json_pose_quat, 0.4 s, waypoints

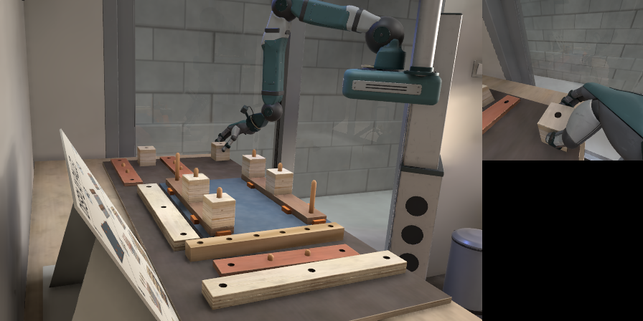R 598 -11 66, 46 45 -77, 70 -71 0, 50, tips 15 14 124, 23 79 125, 6 79 125. Base. Camera -51 1488 414, 34 -91 -24, -93 -36 5
{"arm": {"position": [0.598, -0.011, 0.066], "rotation": [0.129, -0.870, -0.357, -0.315], "gripper": 0.050, "thumb": [0.015, 0.014, 0.124], "index": [0.023, 0.079, 0.125], "middle": [0.006, 0.079, 0.125]}, "base": [0.000, 0.000, 0.000]}

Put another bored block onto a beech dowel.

{"arm": {"position": [0.582, 0.059, 0.099], "rotation": [0.150, -0.846, -0.411, -0.306], "gripper": 0.036, "thumb": [0.016, 0.029, 0.122], "index": [0.023, 0.070, 0.125], "middle": [0.006, 0.070, 0.124]}}
